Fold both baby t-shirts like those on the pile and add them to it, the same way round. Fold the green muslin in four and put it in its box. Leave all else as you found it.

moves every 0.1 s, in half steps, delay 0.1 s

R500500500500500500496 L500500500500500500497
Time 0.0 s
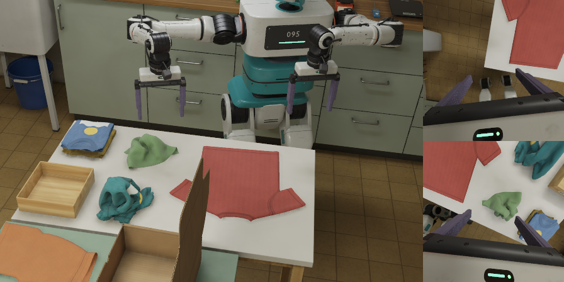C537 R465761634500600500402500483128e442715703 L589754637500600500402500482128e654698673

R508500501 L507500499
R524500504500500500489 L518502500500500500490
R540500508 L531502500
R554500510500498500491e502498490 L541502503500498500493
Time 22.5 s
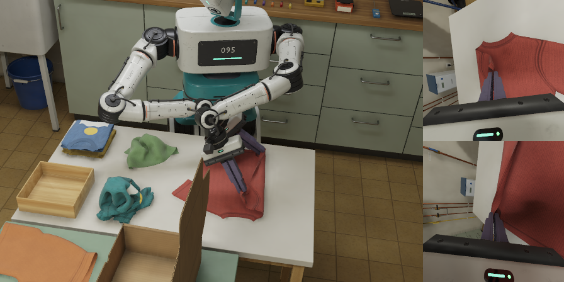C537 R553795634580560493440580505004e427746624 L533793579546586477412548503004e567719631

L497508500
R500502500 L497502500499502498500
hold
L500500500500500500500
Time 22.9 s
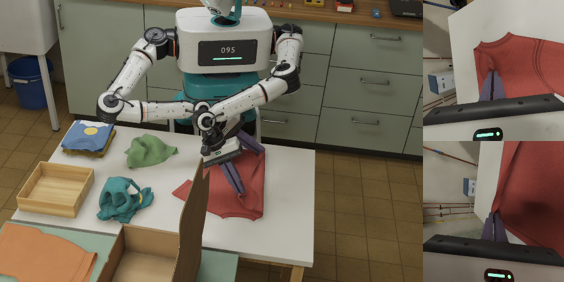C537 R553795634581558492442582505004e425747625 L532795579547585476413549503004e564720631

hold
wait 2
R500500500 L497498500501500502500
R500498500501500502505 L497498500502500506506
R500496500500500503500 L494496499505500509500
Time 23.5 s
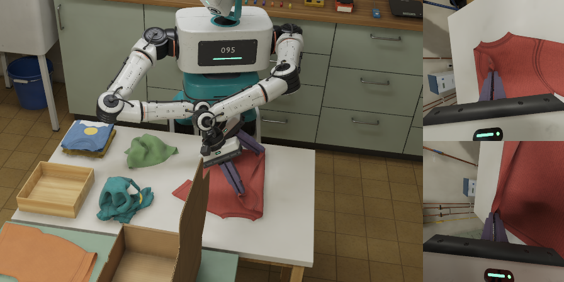C537 R553795634581558492442581505004e425747625 L532795579547585476413549503004e564720631

R500494500501500504509 L493496501506500511514
R500494500501500504500 L490496500506500513500
R500496500499500506503 L490496500506500513517
R501496502502500509500 L490498500505500512500
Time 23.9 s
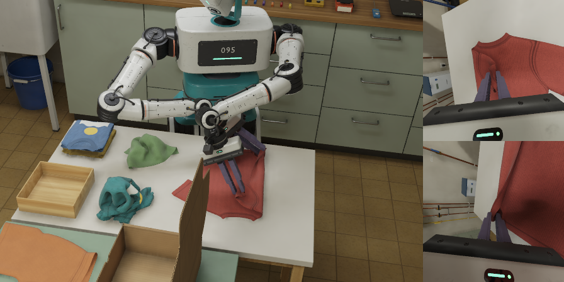C537 R553794634580560493440580506013e426745623 L530794579539590480409541505018e567719630

R500496500502500512500 L488500502503500510504
R497496500501500514500 L490502500505500509500
R496496501500500516505 L490500500505500509504
R494498499500500516500 L490500500504500507500
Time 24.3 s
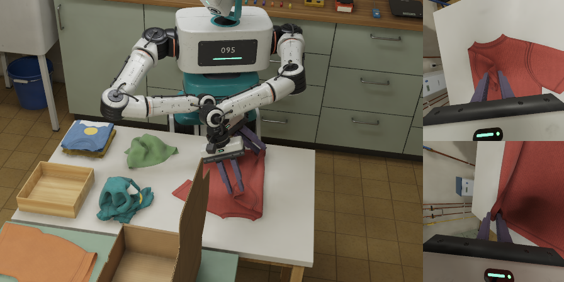C537 R553793634574567493434575507016e430740620 L528794580532593483406534506027e569720630

R493500501501500514500 L491500502502500509504
R493500501501500514500 L490500500503500510500
R490498500501500514504e520464489 L490500500505500509503
R490498500501500514500 L493502501504500507500
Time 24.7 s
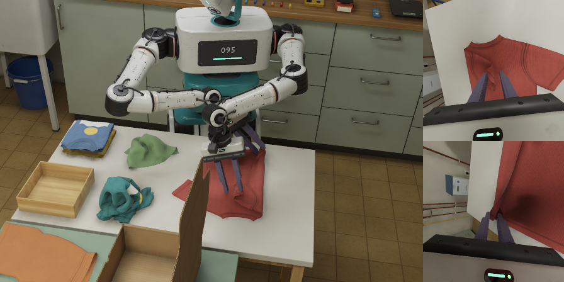C537 R551793635566575494426567507021e435734618 L526793580526596486404527507035e571720630

R490500500501500514500 L493500501501500507500
R491500502500500510500 L494500499502500506500
R493500501501500507500 L494500499
L496500501501500502500
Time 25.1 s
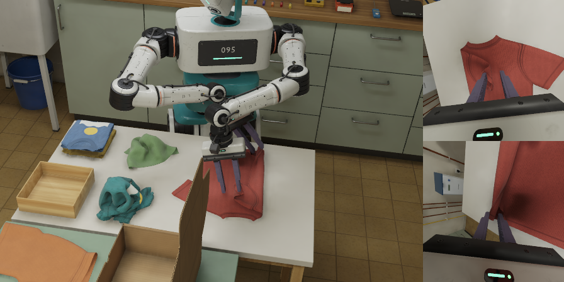C537 R549793635559581494420559508025e438729616 L524793580521597488403522507038e572721630

L498500501500502503503
hold
L500500500500500500500
hold
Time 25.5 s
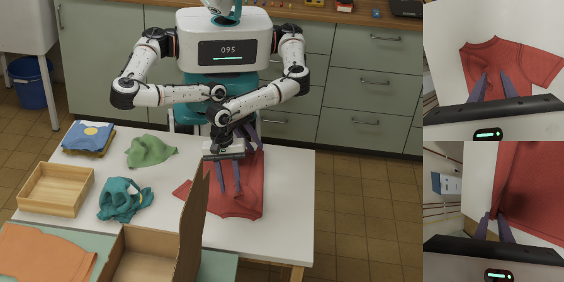C537 R549793635557582495419557508025e439728616 L524794580519597488402520508038e573721630

L500500500500500500503
hold
hold
hold
R500500500501500504500 L498500501501500502500
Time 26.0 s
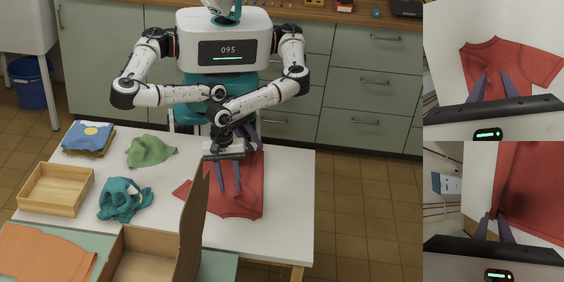C537 R549793635557582495419558508025e439728616 L524794580519597488402520508041e573721630

R498500501500500510500 L497500500501500504500
R497500500500500513500 L494502499502500506500
R496500498500500516500 L493502501502500509500
R494498499502500519500 L488502502502500509500
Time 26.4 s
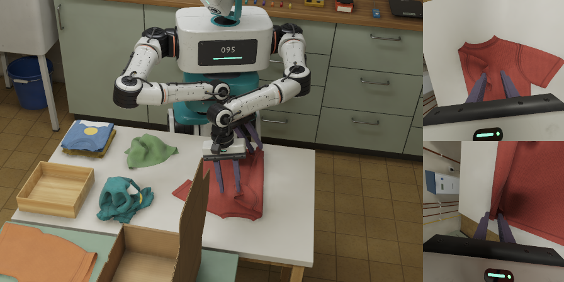C537 R548793635552585495415553508025e442725615 L523794580517598489402518508041e574721630

R494500502502500522500 L488502502502500509500
R491500502501500520500 L486502501503500510500
R490500500501500520500 L486502501502500512500
R492500499502500522500 L484502500502500512500
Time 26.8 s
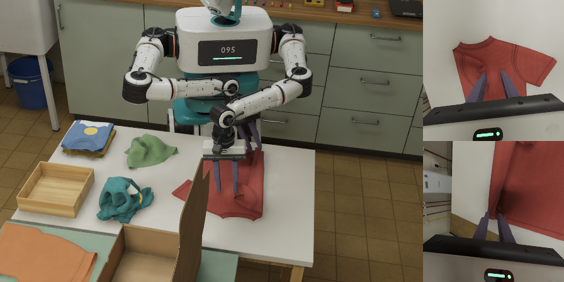C537 R547793635539592496408539509025e450720614 L521794580510599491401510509041e575722630

R491500502502500522500 L484502500503500510500
R490500500501500520500 L484502500503500510500
R488500502501500520500 L481502502502502509500
R488502502502500522500e537480504 L481502502501502507500
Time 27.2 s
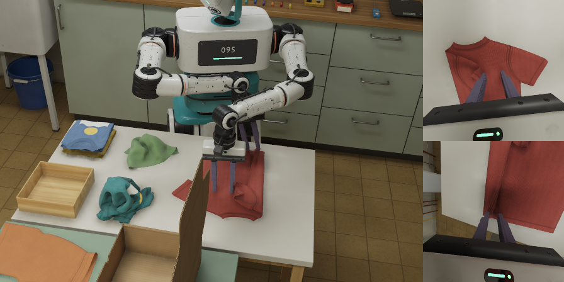C537 R545793635524597498403524509025e458717613 L517794581502600493400502509041e576724630

R487504500502500522500 L478500502499500506500e494494499
R484506500501500520500 L478500502499500506500e492498499
R483506501501500520500 L476500502e488504502
R483506501501500520500 L474502503500500503500e482504500
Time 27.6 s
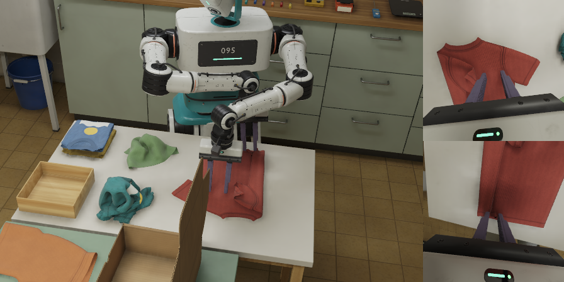C537 R542794635509600499401509509025e465713614 L513795581497600493400497510041e575724630

R480504501501500517500 L473500502501500504500e482500500
R476498502500500510500 L473492502501500502500
R471498503 L471486503499500498500
R467496504 L474484503
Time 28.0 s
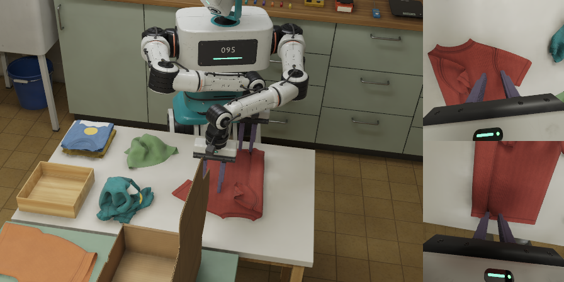C537 R537794636496600500401496509025e469712615 L507794582495600494401495510041e571724630

R468494503500500500503 L480482501499500498500
R470492501 L487482500
R472492500502500499500 L493484501502500499500
R473490499 L498486501
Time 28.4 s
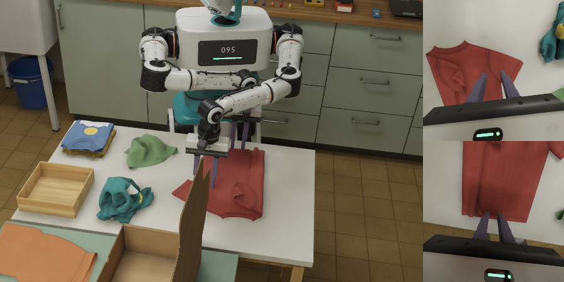C537 R530793636496600500401497509025e462711614 L502791582496600493401497509041e566722631

R473488499 L498486501499500498500
R473486499499500498500 L497486503499500498500
R473486499 L498486504
R473484496 L498488504
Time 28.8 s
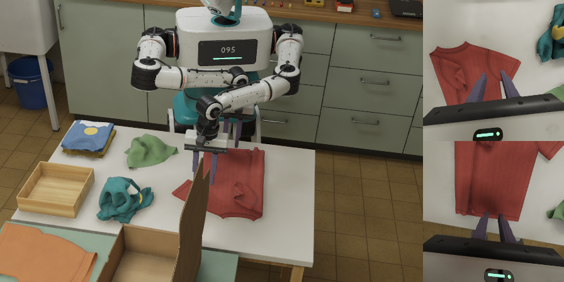C537 R524790636498600500400498509028e455710614 L502787583497600493400498509041e565721631

R473482496500500500504 L500488503500500497500
R476480496 L500488503
R476480496500500500505 L499488506
R475478495 L501488507
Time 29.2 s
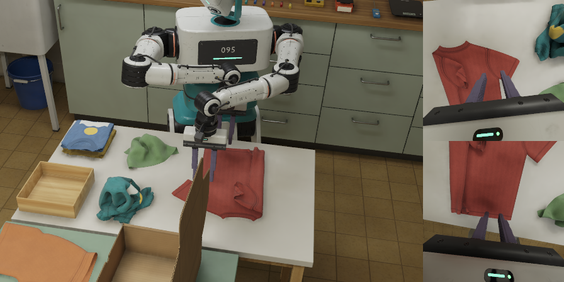C537 R519786636499600500400499509028e448708615 L501785583499600493400499510041e564719631

R476476493502500499500 L499490506
R479476494 L499490506500500497500
R482478494 L502492506
R488482495 L502494506
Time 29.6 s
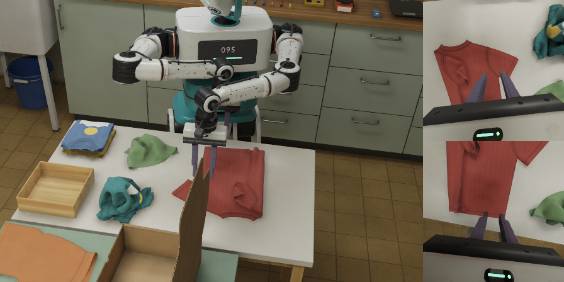C537 R514781635500600500400500509033e441706617 L501782585499600493400500509041e564718631

R489488496500500500500 L501496504
R493494498
hold
hold
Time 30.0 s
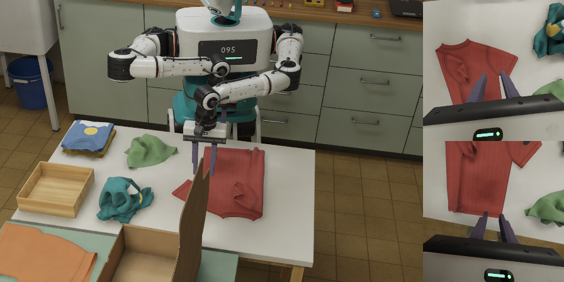C537 R511779634500600500400500509033e438705618 L502781586500600493400500509041e565717631

L512500498500500500495
L525500495500500500487
L536500494
L545502492500500500478
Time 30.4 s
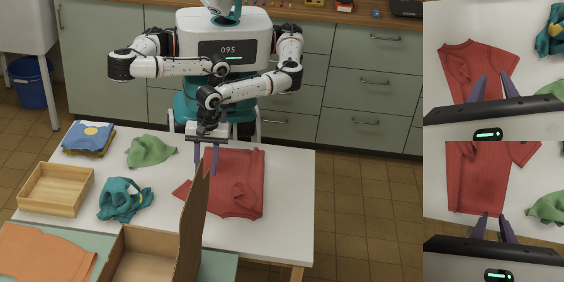C537 R511779634500600500400500509033e438705618 L504781585500600493400500509041e567717630

L552502491e544498497
L555504491503500500491e543498499
L554504490e542500501
R500500500 L554506490500500500490e542504501
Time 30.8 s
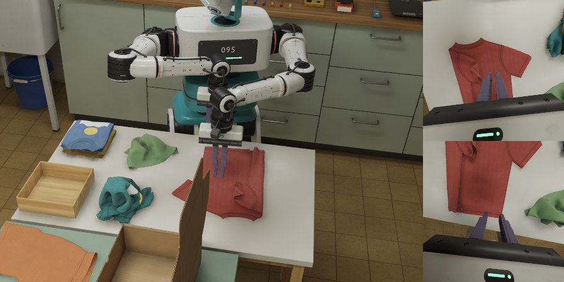C537 R511779634500600500400500509033e438705617 L515782583499600494400500509010e577717630

L552508491500500500500e541504503
L552508491e535500502
L554512490504500499500
L555516488506500498500
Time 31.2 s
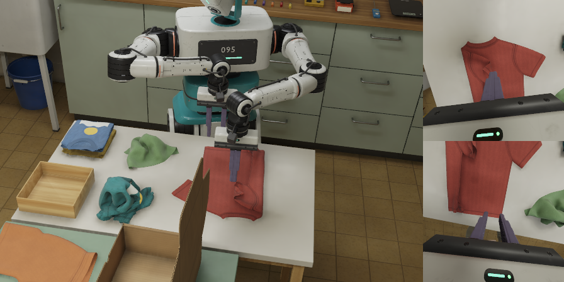C537 R511779634500600500400500509033e438705618 L526783581499600494400500509000e586718631

L552526491507500499500
L545532492507500499500
L526536494
L512538498
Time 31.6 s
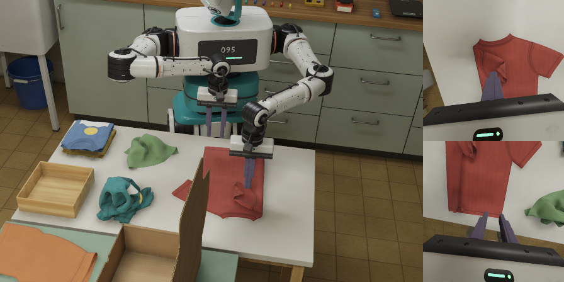C537 R511778634500600500400500509033e438705618 L538788578500600499400500510000e592721631

L504536499
L502528499
L500516500
hold
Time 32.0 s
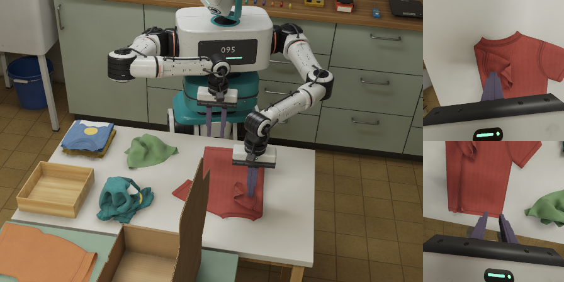C537 R511779634500600500400500509033e438705618 L539796578500600500400500509000e592725631

L500500500
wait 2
L496500501
L490500503
L481500505
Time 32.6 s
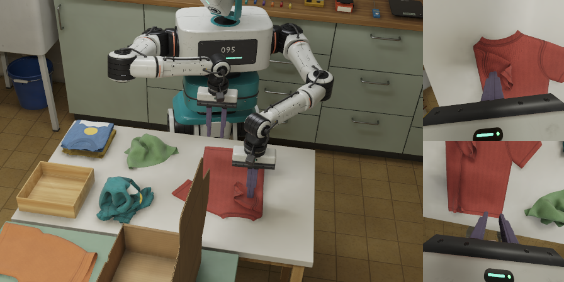C537 R511779634500600500400500509033e438705618 L539797578500600500400500509000e592725631

L477502506
L474502506
L472500507
L469500510
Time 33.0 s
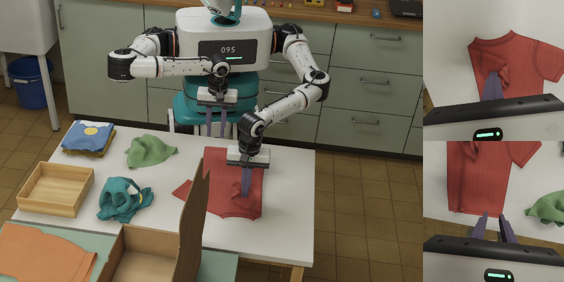C537 R511779634500600500400500509033e438705618 L534797579500600500400500509000e589726631

L469502510
L468502508
L469500507e480492498
L471500508
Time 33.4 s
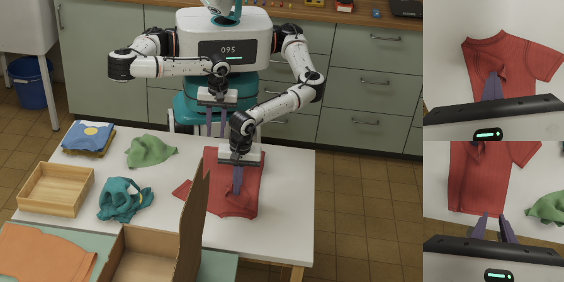C537 R511779634500600500400500509033e438705618 L528797581500600500400500509000e585726630

L471500508
L469500510
L468500508
L469498507
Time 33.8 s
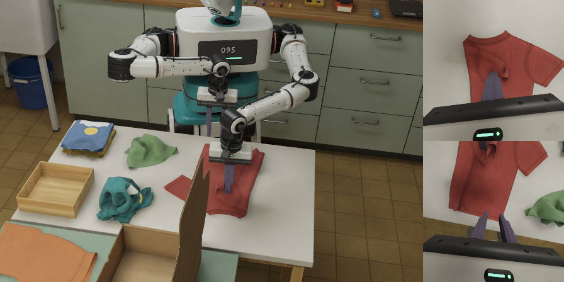C537 R511778634500600500400500509033e438705618 L521797583500600500400500509000e580725630

L469498507
L476494509
L488488510
L495478512
